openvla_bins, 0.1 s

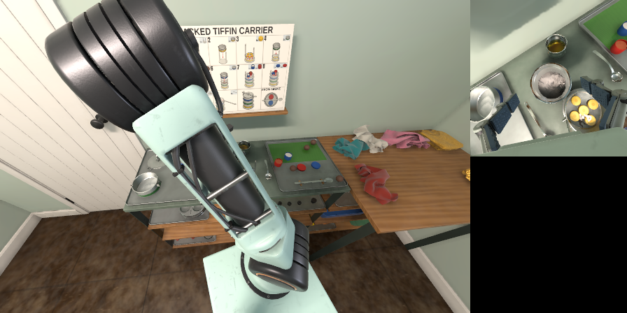R -39 -8 768, 12 20 97, 97 17 -16, 138. Base. Head -20 48. Camera 688, 0 -67 -74

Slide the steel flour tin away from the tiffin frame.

128 128 128 128 128 128 255 128 128 128 128 128
